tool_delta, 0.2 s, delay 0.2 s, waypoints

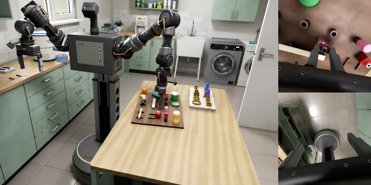R -561 341 1065, 0 100 0, -96 0 29, 110. L 164 602 1235, 0 100 0, -5 0 -100, 26. Base. Camera 665, 1 40 92, 100 -3 0

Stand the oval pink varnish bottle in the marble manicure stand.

R500499500 L500500497500500500474 B500500501
